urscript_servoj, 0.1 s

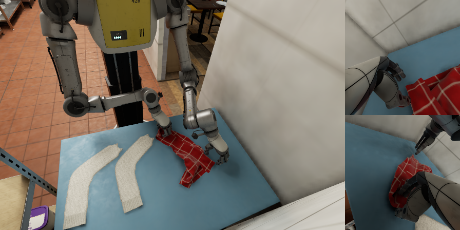R joints 19 15 -78 105 -8 -78 65, 385 69 867, -8 -3 -100, 92 38 -8, 40, tips 14 23 134, 26 78 136, 7 80 136, -11 79 132. L joints 21 12 -27 83 -10 -73 56, 669 208 904, 0 0 -100, -93 -37 0, 50, tips 13 -18 134, 25 -84 135, 6 -84 135, -11 -84 131. Torso joints 929. Base. Camera 872 -219 1642, -54 38 -75, 48 87 10
servoj([0.3230, 0.2621, -1.3623, 1.8335, -0.1483, -1.3658, 1.1269]) # right
rq_move(157) # right
set_thumb([0.014, 0.023, 0.134]) # right
set_index([0.026, 0.078, 0.136]) # right
set_middle([0.007, 0.080, 0.136]) # right
set_ring([-0.011, 0.079, 0.132]) # right
servoj([0.3703, 0.2108, -0.4748, 1.4437, -0.1713, -1.2714, 0.9757]) # left
rq_move(133) # left
set_thumb([0.013, -0.018, 0.134]) # left
set_index([0.025, -0.084, 0.135]) # left
set_middle([0.006, -0.084, 0.135]) # left
set_ring([-0.011, -0.084, 0.131]) # left
set_torso([0.929])
set_base([0.000, 0.000, 0.0000])

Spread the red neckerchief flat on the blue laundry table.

servoj([0.3249, 0.2631, -1.3589, 1.8442, -0.1444, -1.3760, 1.1227]) # right
rq_move(133) # right
set_thumb([0.013, 0.017, 0.134]) # right
set_index([0.025, 0.083, 0.136]) # right
set_middle([0.007, 0.083, 0.136]) # right
set_ring([-0.011, 0.084, 0.131]) # right
servoj([0.3710, 0.2150, -0.4766, 1.4495, -0.1668, -1.2659, 0.9664]) # left
rq_move(134) # left
set_middle([0.006, -0.083, 0.135]) # left
set_base([0.000, 0.000, -0.0003])
